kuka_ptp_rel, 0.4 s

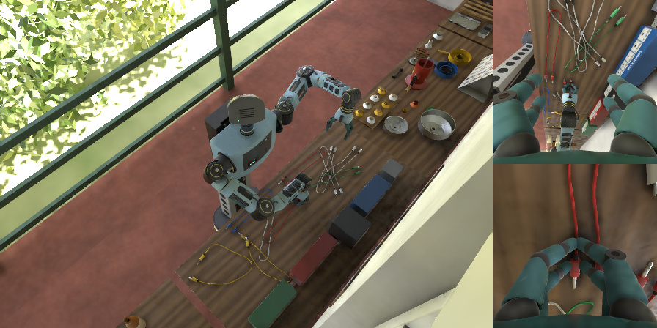R joints 65 -6 -105 80 66 -77 -92, 326 103 815, 0 -4 -100, -100 -8 0, 0, tips 19 -2 131, 19 8 132, -19 13 130, -19 -12 130. L joints 89 111 -69 122 115 -100 -154, 300 412 1135, 4 -25 -97, 98 17 0, 88, tips 19 52 131, 19 -52 131, -19 -52 131, -19 52 131. Torso joints 760. Base. Camera 775 -660 2594, -40 35 -85, 71 70 -5

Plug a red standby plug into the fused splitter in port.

R: PTP_REL {A1 2.32, A2 1.82, A3 2.23, A4 3.86, A5 1.50, A6 -2.66, A7 1.98}
L: PTP_REL {A1 0.02, A2 0.06, A3 0.01, A4 0.08, A5 0.02, A6 0.01, A7 0.02}
L: GRIP(88.3)
